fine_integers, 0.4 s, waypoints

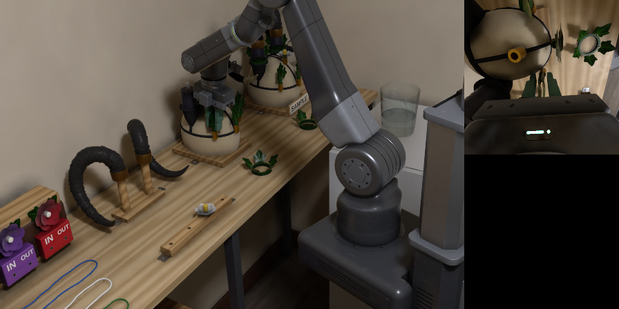R 591 28 992, 11 2 -99, -98 -19 -11, 21. Base. Camera -696 945 1796, 69 -52 -50, -64 -77 -8
59144,2807,99204,-23538,19473,-1085,2150,0,0,0

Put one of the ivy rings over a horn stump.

58124,2632,105956,-23457,19577,-1092,2150,-1,16,0
